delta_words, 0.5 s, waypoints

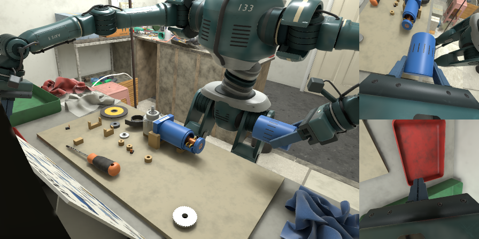R -479 366 615, -20 94 -26, -59 -33 -74, 1. L 271 303 506, -55 71 44, 62 0 79, 61. Base. Camera 438, 3 47 88, 100 -7 0

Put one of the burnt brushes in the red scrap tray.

R left 3 down 39 near 2 tipleft 1 close 1 L right 0 tipleft 1 close 10 B500500500
